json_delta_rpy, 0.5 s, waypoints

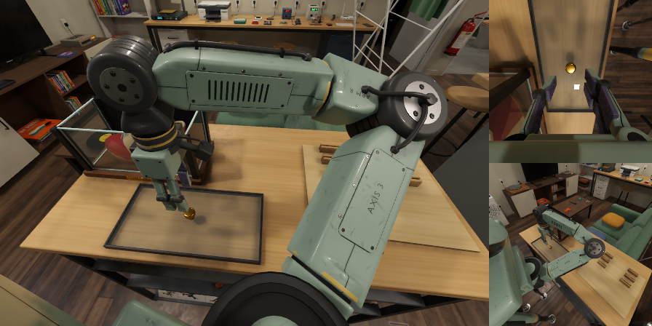R 404 240 126, 0 0 -100, -96 -26 0, 49. Base. Head 21 47. Camera 231 29 468, 64 25 -73, 36 -93 0

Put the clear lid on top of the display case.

{"arm": {"position": {"x": 0.4, "y": 0.7, "z": -86.6}, "grip": 0.34}}
